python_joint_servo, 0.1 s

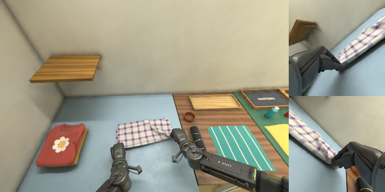R joints 32 43 -83 95 -42 -37 102, 495 -118 26, 44 16 -88, 83 30 47, 0, tips 11 34 106, 19 38 104, 5 43 107, -11 38 102, -24 40 92. L joints -18 14 -33 106 -63 -56 81, 395 151 27, 44 16 -88, -83 -31 -47, 0, tips 13 -34 106, 15 -45 106, 5 -38 53, -9 -36 47, -18 -35 43. Torso joints 834. Base. Camera 132 7 706, 69 6 -72, 9 -100 0
right.servo_j([0.555, 0.745, -1.441, 1.653, -0.727, -0.643, 1.781])
right.gripper.move(0.000)
right.move_thumb(0.011, 0.034, 0.106)
right.move_index(0.019, 0.038, 0.104)
right.move_middle(0.005, 0.043, 0.107)
right.move_ring(-0.011, 0.038, 0.102)
right.move_little(-0.024, 0.040, 0.092)
left.servo_j([-0.320, 0.248, -0.576, 1.857, -1.100, -0.982, 1.416])
left.gripper.move(0.000)
left.move_thumb(0.013, -0.034, 0.106)
left.move_index(0.015, -0.045, 0.106)
left.move_middle(0.005, -0.038, 0.053)
left.move_ring(-0.009, -0.036, 0.047)
left.move_little(-0.018, -0.035, 0.043)
torso.move(0.834)
base.move(0.000, 0.000, 0.000)

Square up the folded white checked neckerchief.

right.servo_j([0.524, 0.753, -1.435, 1.654, -0.770, -0.644, 1.809])
right.move_thumb(0.014, 0.055, 0.098)
right.move_index(0.017, 0.031, 0.101)
right.move_middle(0.004, 0.034, 0.102)
right.move_little(-0.023, 0.040, 0.092)
left.servo_j([-0.335, 0.251, -0.595, 1.842, -1.133, -0.988, 1.456])
left.move_thumb(0.014, -0.056, 0.098)
left.move_index(0.017, -0.025, 0.098)
left.move_little(-0.018, -0.034, 0.043)
